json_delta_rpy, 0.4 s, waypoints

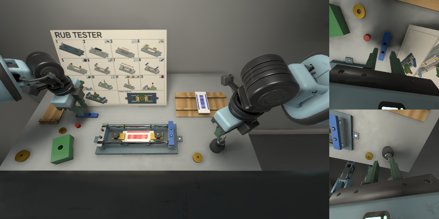R 349 -177 134, 2 0 -100, 45 -89 1, 28. L 483 336 51, 0 1 -100, 100 -2 0, 32. Base. Head 0 56. Camera 169 0 514, 56 0 -83, 0 -100 0

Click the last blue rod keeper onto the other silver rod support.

{"right": {"position": {"x": -4.9, "y": -17.4, "z": -7.2}, "rotation": {"roll": -0.5, "pitch": 1.0, "yaw": 3.0}}, "left": {"position": {"x": -0.3, "y": -0.2, "z": 0.2}}, "base": {"forward": -0.1, "left": 0.1, "turn_left": 0.0}, "head": {"pan": -0.1, "tilt": 0.0}}
